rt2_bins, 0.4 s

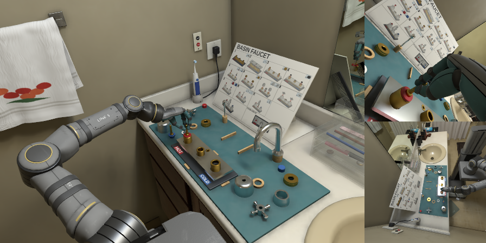R 405 -345 104, -15 -37 -91, -12 -91 39, 0, tips 13 31 105, 20 41 105, 6 44 106. Base. Camera -302 -14 630, 77 -35 -54, -47 -87 -11

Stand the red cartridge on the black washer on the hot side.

0 128 127 129 128 128 128 216 127 118 130 129 138 129 128 139 129 128 128 128
